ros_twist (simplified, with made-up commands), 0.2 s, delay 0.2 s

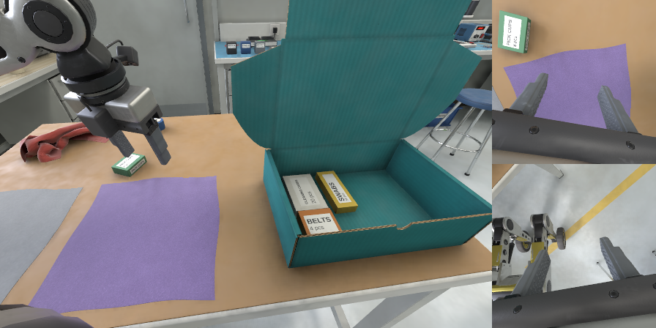R 260 -338 169, 0 1 -100, 14 -99 -1, 69. L 322 324 104, 20 2 -98, 12 -99 1, 69. Base. Head 24 39. Camera 118 35 323, 71 32 -63, 41 -91 0

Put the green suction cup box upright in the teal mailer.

right_twist: {linear: {x: 0.000, y: 0.000, z: 0.000}, angular: {x: 0.00, y: 0.00, z: 0.00}}
right_gripper: {position: 0.069}
left_twist: {linear: {x: 0.043, y: 0.165, z: -0.072}, angular: {x: 0.00, y: 0.00, z: 0.00}}
left_gripper: {position: 0.069}
cmd_vel: {linear: {x: 0.000, y: 0.000}, angular: {z: 0.00}}
head: {pan: 0.00, tilt: 0.00}
